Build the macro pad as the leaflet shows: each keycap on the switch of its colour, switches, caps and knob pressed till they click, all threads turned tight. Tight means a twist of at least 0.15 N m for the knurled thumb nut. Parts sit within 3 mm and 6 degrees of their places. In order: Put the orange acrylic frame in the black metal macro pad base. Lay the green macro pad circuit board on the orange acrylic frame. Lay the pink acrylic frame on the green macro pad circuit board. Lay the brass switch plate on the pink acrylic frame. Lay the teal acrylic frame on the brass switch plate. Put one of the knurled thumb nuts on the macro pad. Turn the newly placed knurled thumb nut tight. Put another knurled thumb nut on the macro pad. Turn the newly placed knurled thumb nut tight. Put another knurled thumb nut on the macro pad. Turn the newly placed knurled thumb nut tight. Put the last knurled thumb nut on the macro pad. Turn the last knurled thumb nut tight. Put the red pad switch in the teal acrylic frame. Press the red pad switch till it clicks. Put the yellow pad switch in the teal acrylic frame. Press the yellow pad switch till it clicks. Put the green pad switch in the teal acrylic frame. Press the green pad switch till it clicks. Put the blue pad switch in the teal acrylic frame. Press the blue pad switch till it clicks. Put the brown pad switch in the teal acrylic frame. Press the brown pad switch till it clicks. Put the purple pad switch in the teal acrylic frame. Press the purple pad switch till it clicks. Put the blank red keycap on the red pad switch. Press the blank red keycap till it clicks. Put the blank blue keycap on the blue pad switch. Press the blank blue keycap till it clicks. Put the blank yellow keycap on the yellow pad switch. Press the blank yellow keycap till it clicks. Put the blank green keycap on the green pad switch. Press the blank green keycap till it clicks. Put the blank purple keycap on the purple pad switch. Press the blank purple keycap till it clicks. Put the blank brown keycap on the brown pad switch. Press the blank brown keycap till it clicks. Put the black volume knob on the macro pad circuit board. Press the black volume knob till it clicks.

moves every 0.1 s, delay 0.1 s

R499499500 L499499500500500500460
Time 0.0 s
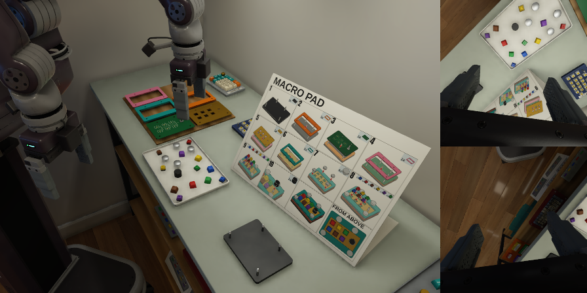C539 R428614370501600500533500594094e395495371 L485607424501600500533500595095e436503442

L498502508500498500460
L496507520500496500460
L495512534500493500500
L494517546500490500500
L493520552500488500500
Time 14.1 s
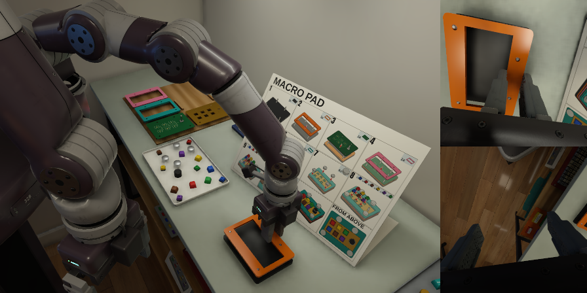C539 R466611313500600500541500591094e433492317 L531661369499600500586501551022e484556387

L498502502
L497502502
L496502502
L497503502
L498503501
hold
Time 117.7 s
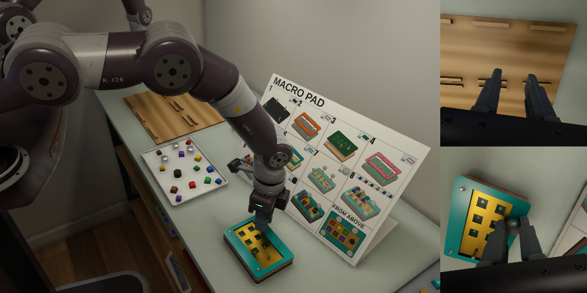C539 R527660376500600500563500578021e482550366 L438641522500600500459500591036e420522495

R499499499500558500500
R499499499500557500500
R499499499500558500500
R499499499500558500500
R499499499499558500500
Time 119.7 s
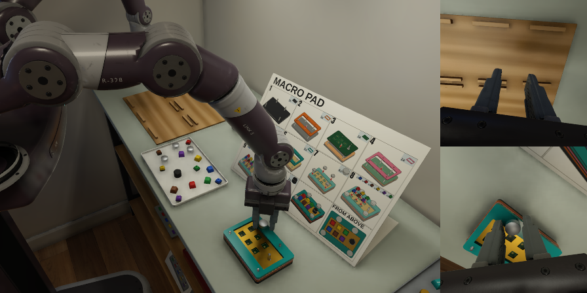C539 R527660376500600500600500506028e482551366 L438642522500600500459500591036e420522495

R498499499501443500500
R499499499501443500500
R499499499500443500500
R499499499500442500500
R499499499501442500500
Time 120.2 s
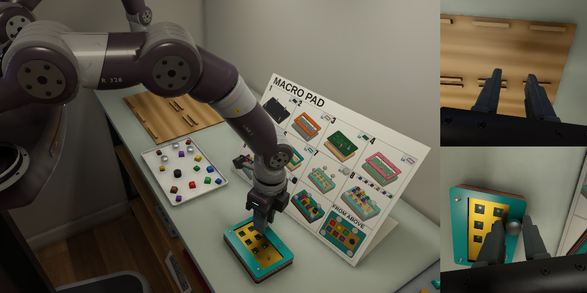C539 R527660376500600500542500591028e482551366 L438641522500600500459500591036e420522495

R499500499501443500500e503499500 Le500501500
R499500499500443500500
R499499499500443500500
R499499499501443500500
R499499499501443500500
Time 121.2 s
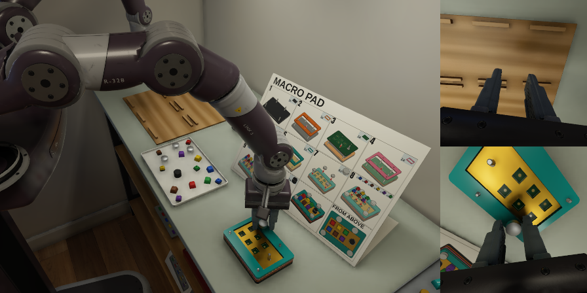C539 R527660376500600500401500484028e482550366 L438641522500600500459500591036e420522495

R499499499501443499500
R499499499501443499500
R499499499500443500500
R499500499500447500500
R499500499501467500500
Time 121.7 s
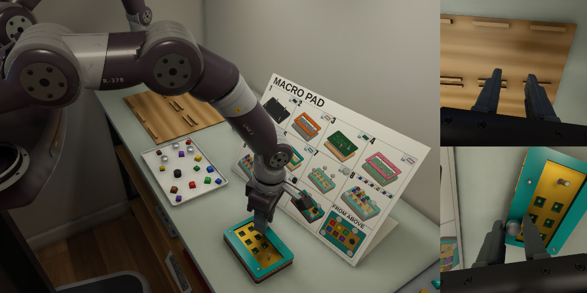C539 R527660376500600500467500406028e482550366 L438641522500600500459500591036e420522495

R499499499501488500500
R499499499500498500500
hold
hold
R500499499500525499486
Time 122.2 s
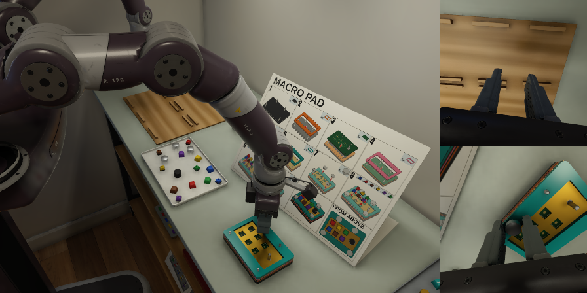C539 R527660376500600500486500401028e482550366 L438641522500600500459500591036e420522495

R500499499500549499500
R499499499500557500500
R499499499500559500500
R499499500499559500500
R499499500499558500500
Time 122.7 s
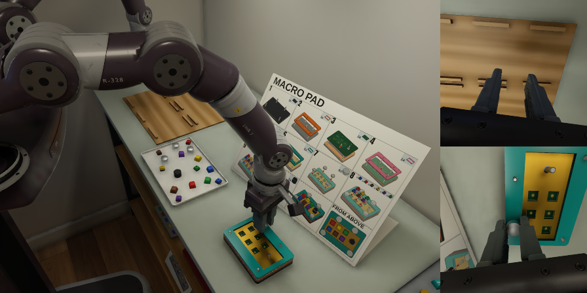C539 R527660376501600500413501450020e482550366 L438641522500600500459500591036e420522495

R499499500500558500500
R499499500500559500500
R499499500500559500500
R500499500500558500500
R500499500500558500500
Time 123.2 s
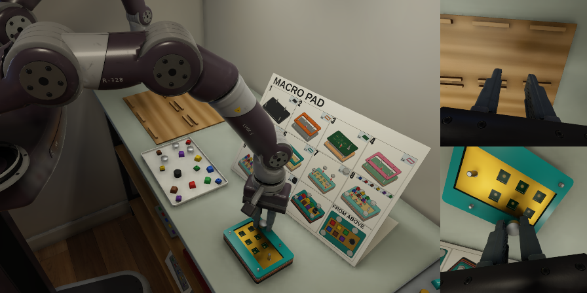C539 R527660376500600500416500555020e482550366 L438641522500600500459500591036e420522495

R500499500500558500500
R500499500500559499500
R500499499500558499500
R500499499500558500500
R500499499500559500500
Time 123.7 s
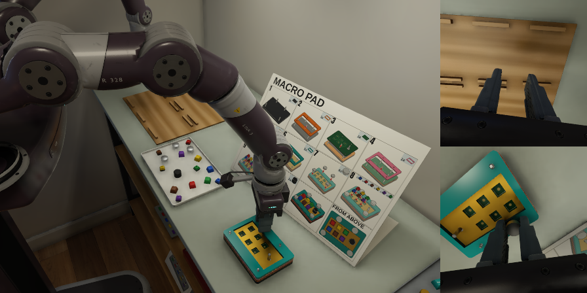C539 R527660376500600500510500599020e482551366 L438641522500600500459500591036e420522495

R500499499499559500500
R500499499499559500500
R500499499499558499504
R500499499500555499500
R499499500500535500500
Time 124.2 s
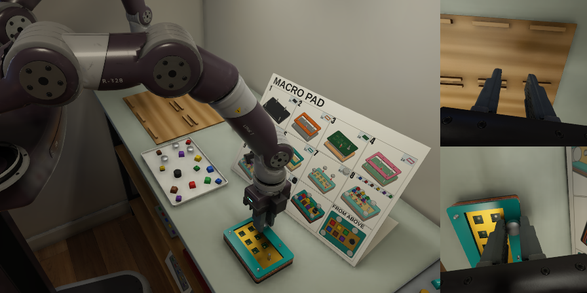C539 R527660376500600500593500537022e482551366 L438641522500600500459500591036e420522495

hold
hold
hold
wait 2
R500499499500523499500
R500499499500545499500
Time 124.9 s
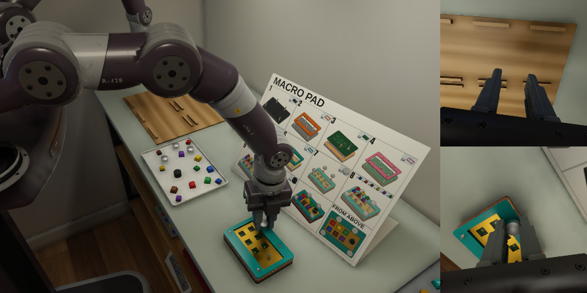C539 R527660376500600500599500513021e482551366 L438641522500600500459500591036e420522495

R500499499500554500500
R500499499500554500500
R500499499500555500500
R499499499499551500500
R499499499499532500500
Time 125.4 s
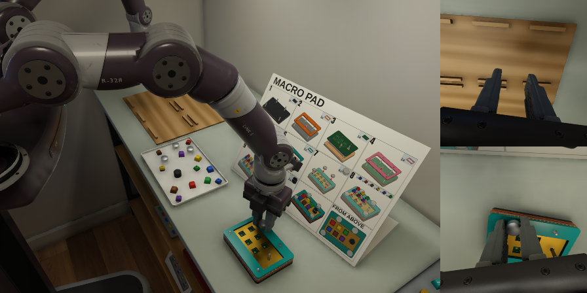C539 R527660376500600500565501424021e482551366 L438641522500600500459500591036e420522495

hold
hold
R499499499500501499500
hold
hold
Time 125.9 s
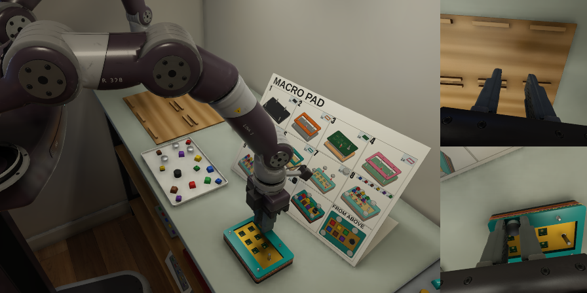C539 R527660376501600500550500413021e482551366 L438641522500600500459500591036e420522495

R499499499500500500510
R499499499500500500507
hold
hold
R499497499500499500500
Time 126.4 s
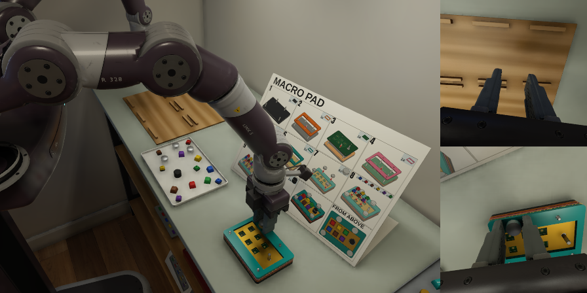C539 R527660376501600500549500413028e482550366 L438641522500600500459500591036e420522495

R497487501500493500500
R493478505501484500500
R485480514501470500500e495477510 Le501501499
R475489523500457501500
R471495528500452501500
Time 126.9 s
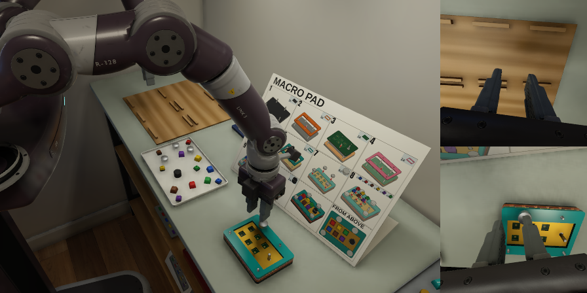C539 R521653383501600500582500442028e479541370 L438641521500600500459500591036e420522495

R469498530500451500500
R469499530501450500500
R469500530501450501500
R469500530500451501500
R468499530500451501500
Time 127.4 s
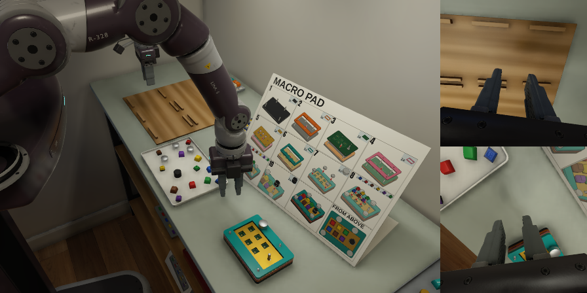C539 R504652400501600500595500532028e471536383 L438642522500600500459500591036e420522495

R468499530501451501500
R469500530501451501500
R470499530501451500500
R469499530501451500500
R469499530500450501500
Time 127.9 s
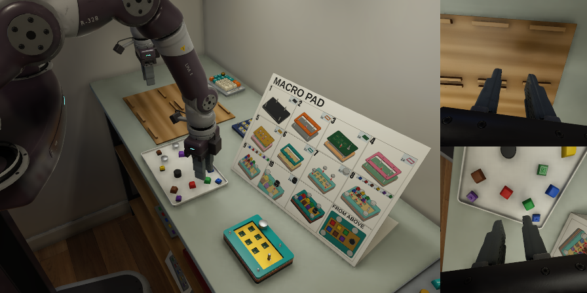C539 R487652417501600500531500595028e461534395 L438642522500600500459500591036e420522495

R469499530500450501500
R469500530501451501500
R470500530501451501500
R470499530500451501500
R470500530501450501500
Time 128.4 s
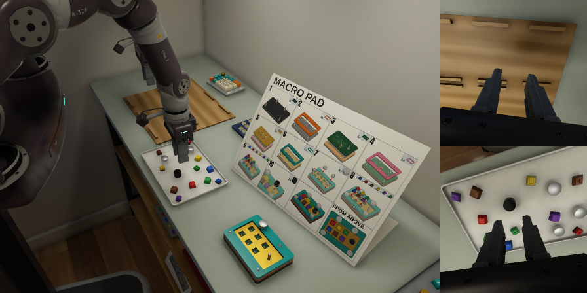C539 R471652434501600499441501581028e450535406 L438642522500600500459500591036e420522495

R472507527501450501500
R476514522501453500500
R484518514501465500500
R492519507500478501500
R497512502500489500500
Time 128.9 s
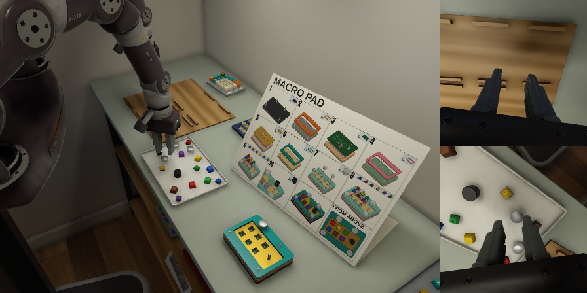C539 R460660445500600499402500521028e443543414 L438641522500600500459500591036e420522495

hold
R499500498501500500500
hold
hold
R498500498500491500503
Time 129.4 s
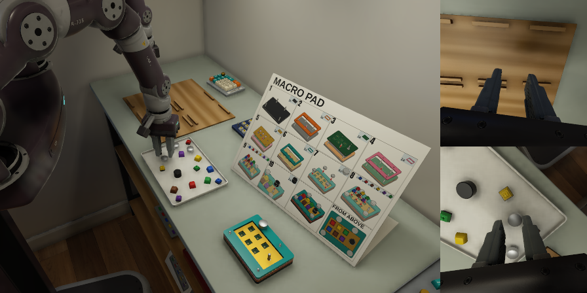C539 R460661445500600500402500517028e443544414 L438641522500600500459500591036e420522495

R497502496500482500500
R498504497500486500500
R499506498
R499508499
R499509499
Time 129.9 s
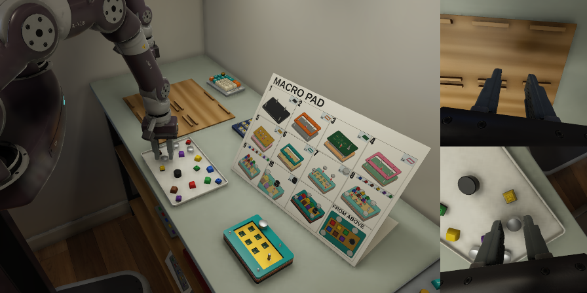C539 R459664444500600500400500500031e443546415 L438641522500600500459500591036e420522495

R499508499
R500506499
hold
R499501498
hold
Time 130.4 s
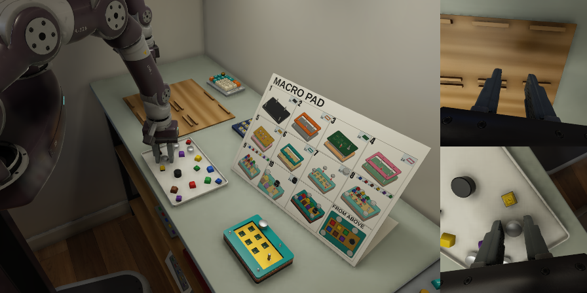C539 R459667444500600500400500500031e443548415 L438641522500600500459500591036e420522495

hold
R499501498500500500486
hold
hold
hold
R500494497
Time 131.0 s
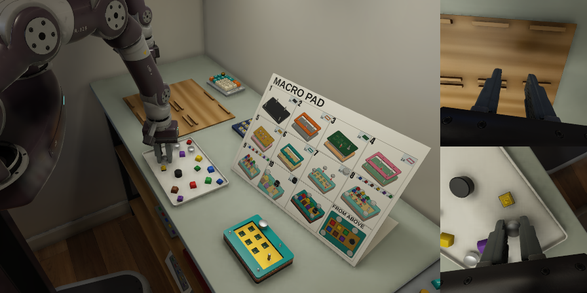C539 R459667444501600500400501500021e443548415 L438642522500600500459500591036e420522495

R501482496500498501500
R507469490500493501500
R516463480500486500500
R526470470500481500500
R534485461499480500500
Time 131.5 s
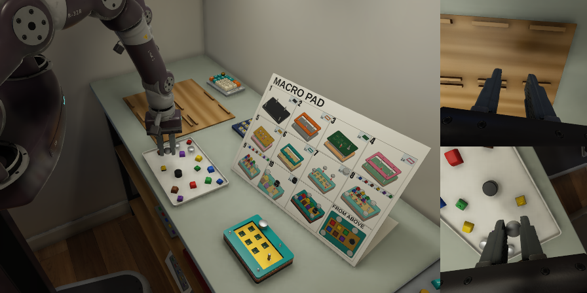C539 R466653436500600501402500481021e447535408 L438641522500600500459500591036e420522495

R538496457499480500500
R539499457500481500500
R538499457500481500500
R538499456499480499500
R538500455499480499500
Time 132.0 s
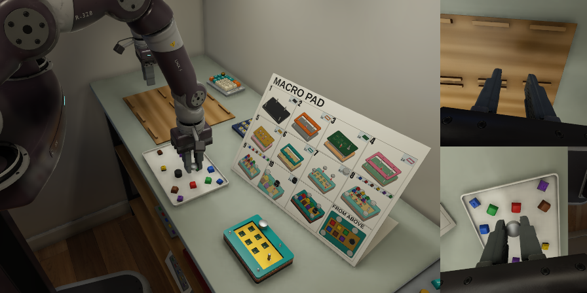C539 R487652414499600501415500447021e462533393 L438642522500600500459500591036e420522495

R538500455500481499500
R539500456500481499500
R539500456500481499500
R539499456500480500500
R540499456500480500500
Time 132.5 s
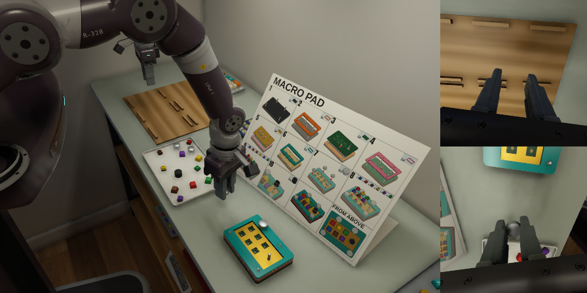C539 R509652391499600501440500420021e474536376 L438641522500600500459500591036e420522495

R539500456500481499500
R539500457500481499500
R538500457500481499500
R537500457500481499500
R530504466499485499500
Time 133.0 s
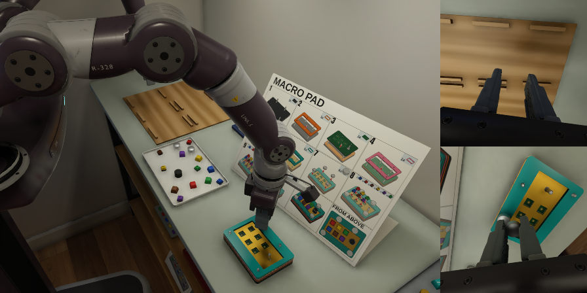C539 R530652368499600501472501404021e482545360 L438641522500600500459500591036e420522495

R517513480499490499500
R507514491500495499500
R501507497500498499500
hold
hold
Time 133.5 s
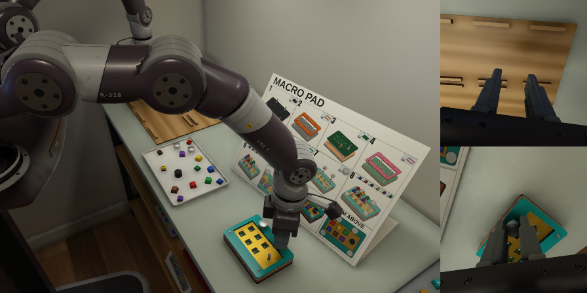C539 R535657362500600500481500402021e484552357 L438641522500600500459500591036e420522495

hold
R500502500
R500504500
R500505500
R500504500
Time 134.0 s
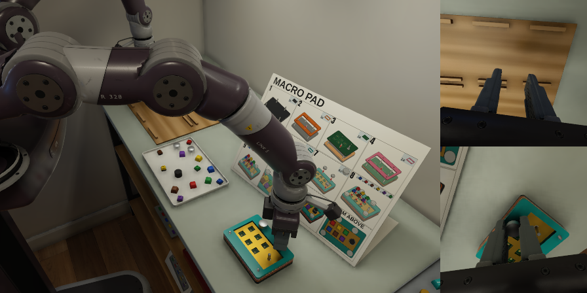C539 R535659363500600500481500402021e484554357 L438641522500600500459500591036e420522495

R499503499
R499503499
R499503499
hold
R499501500
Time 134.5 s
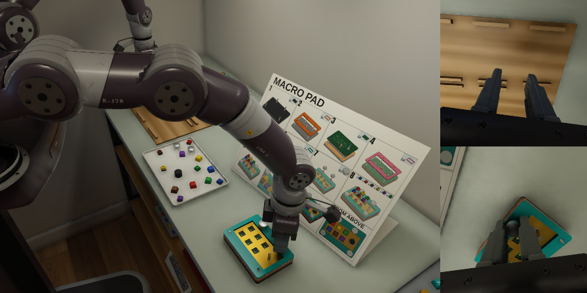C539 R535660363500600500481500402021e485555357 L438641522500600500459500591036e420522495

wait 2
R499500500500524500500
R500500500500549500500
R500500500500558500500
R500500500499558500500
R500500500499558500500
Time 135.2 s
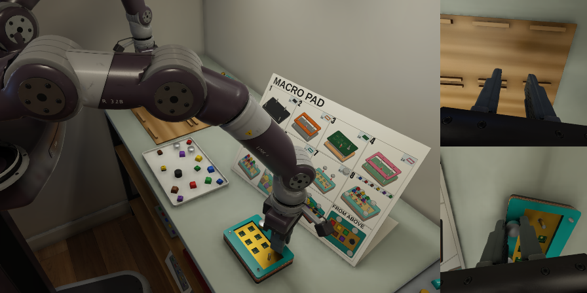C539 R535660363500600500423500436021e485556357 L438641522500600500459500591036e420522495

R500500500499558500500
R500500500500558500500
R500500500500558500500
R500500500500559500500
R500500500500559500500
